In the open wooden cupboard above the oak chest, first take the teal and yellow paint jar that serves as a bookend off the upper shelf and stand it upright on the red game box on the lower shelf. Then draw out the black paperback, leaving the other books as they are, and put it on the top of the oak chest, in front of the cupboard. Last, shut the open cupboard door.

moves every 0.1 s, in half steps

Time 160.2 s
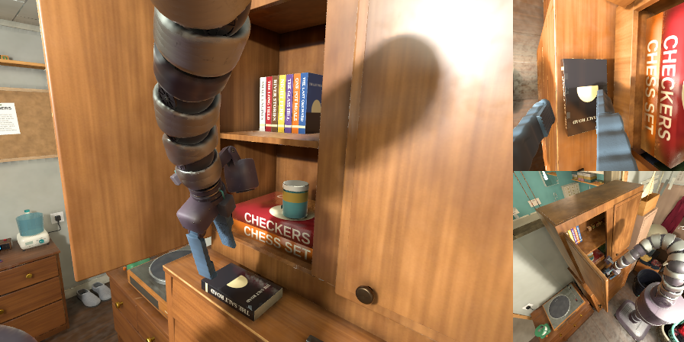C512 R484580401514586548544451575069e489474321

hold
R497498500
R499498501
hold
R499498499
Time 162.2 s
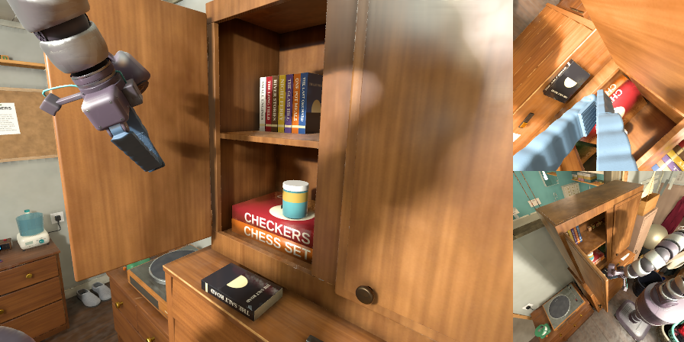C512 R447530389525583550464460584000e462446306

R440460459495484478500e475488509
R443464463496486480500e474488520
R444472465495488482500e472488530
R445474467496490482500e457474527
R446474471496490482500e440460519
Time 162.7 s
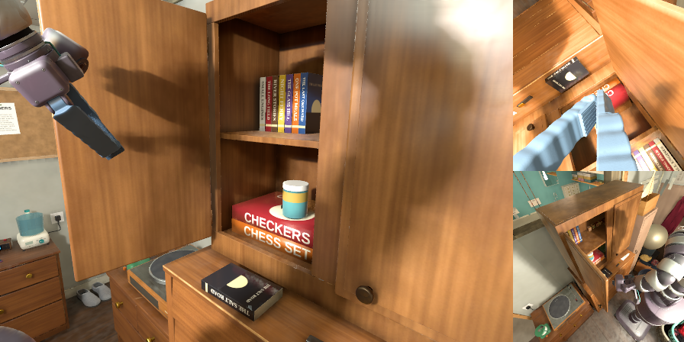C512 R432522379532579552447470579000e455441309

R443476470495490482500e425454511
R438476471495490482500e413452505
R435478474496490481500e404456496
R426478479495490481500e396466501
R412478483494490478500e384478518
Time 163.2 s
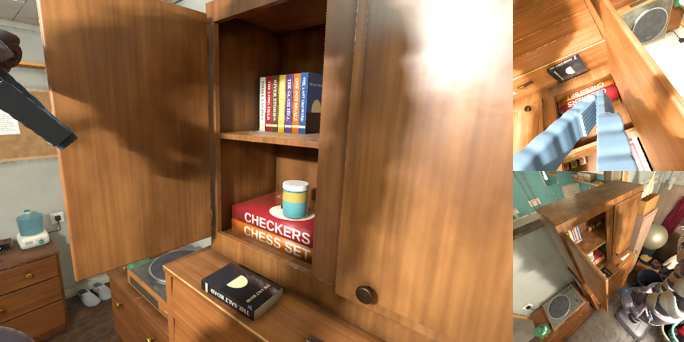C512 R414516372541575551435484575000e431430310

R399480496494492477500e370488527
R398484516495494479500e365498531
R406486539497498483500e374506535
R420486557497502489500e385512541
R436486575500506493500e395516539
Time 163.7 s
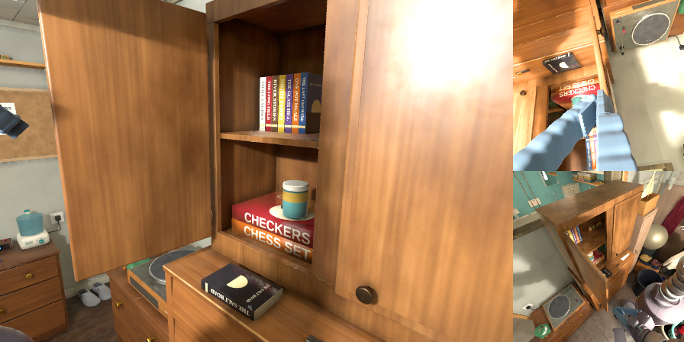C512 R388511382552571547433499575000e396430320

R452484590501508496500e408518539
R479482597503508497500e438518547
R517486594506506500500e482516551
R554490568e528504538
R587492523504500501500e571490512
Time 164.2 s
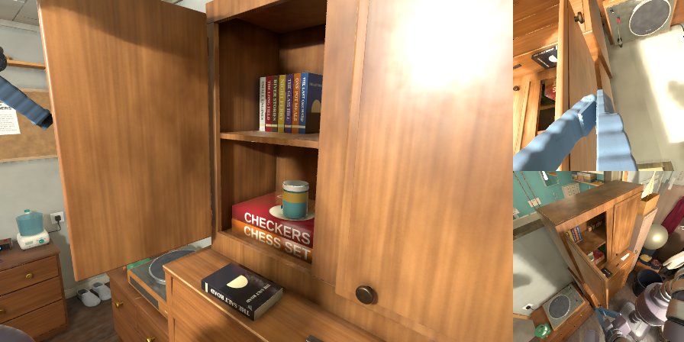C512 R390509403557570543439501579000e384434332

R600494477e594482485
R589496443502498501500
R583498427499500502500
R583498426e578480443
R586498433496502502500e578484445
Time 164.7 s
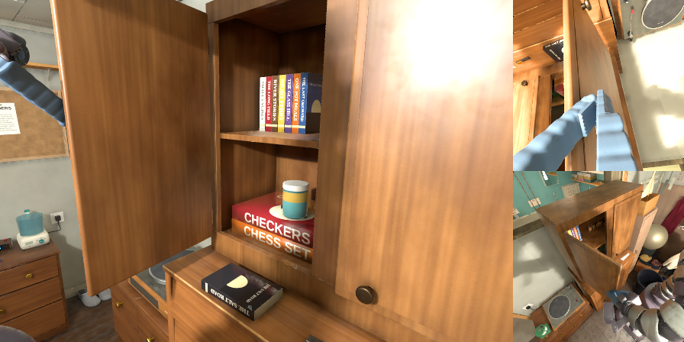C512 R414508387555570546437499578000e409428321

R590496438e588492452
R596498443495504504500
R600498448
R604498455494504501500
R605496463494502501500e600516460
